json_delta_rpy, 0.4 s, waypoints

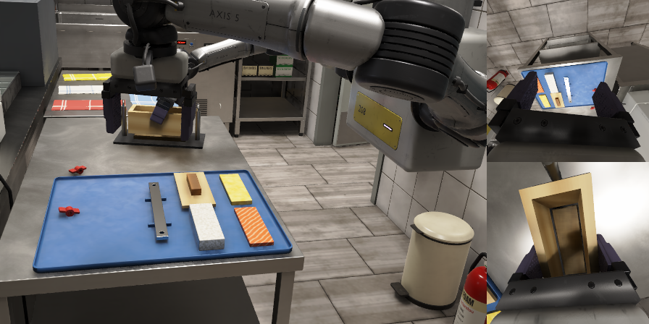R 515 -542 937, 40 -9 -91, -23 -97 0, 80. L 592 270 1179, 1 -2 -100, 95 -31 1, 94. Base. Camera 633 960 1415, -23 -89 -39, -97 23 6

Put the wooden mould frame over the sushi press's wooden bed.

{"right": {"position": {"x": 0.1, "y": 0.2, "z": -2.8}, "grip": 0.75}, "left": {"position": {"x": 0.2, "y": -0.1, "z": -0.2}}, "base": {"forward": 0.0, "left": -0.2, "turn_left": 0.0}}
